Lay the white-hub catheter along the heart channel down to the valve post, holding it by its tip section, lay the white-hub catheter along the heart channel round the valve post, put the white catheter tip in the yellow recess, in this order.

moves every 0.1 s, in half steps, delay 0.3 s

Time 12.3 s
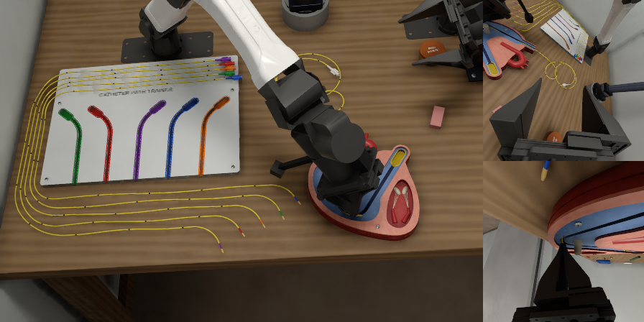C559 R526738360557575466528521594002 L553702422409540495478462590075

R508506498494460500500
R508506500496460500500
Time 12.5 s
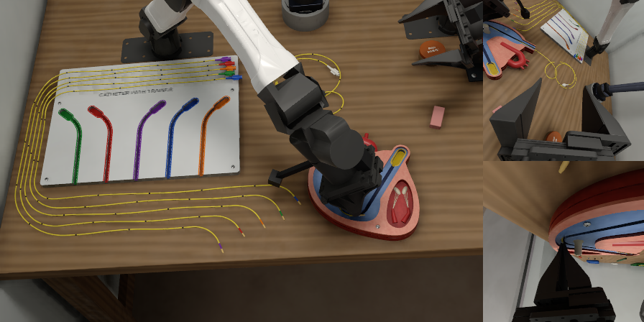C559 R527738360561575473516522596002 L553702422409540495478462590075

R508506502496460500500
R508506502496460500500
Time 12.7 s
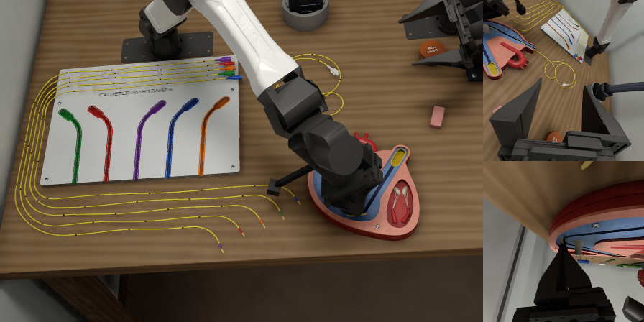C559 R528738360564574479502525597002 L553702422409540495478462590075

R508506502496460498500
R508506504496460498500
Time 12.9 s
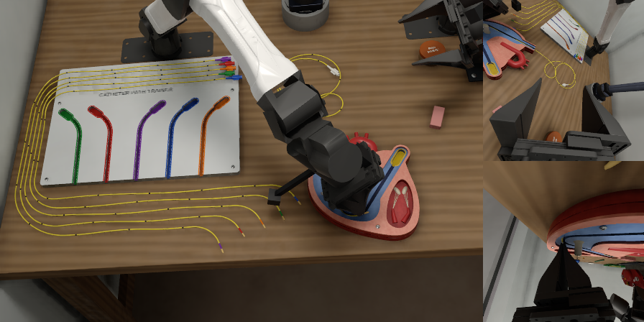C559 R529738360566574487489526596002 L553702422409540495478462590075

R508506506496460498500
R510506508496462498500
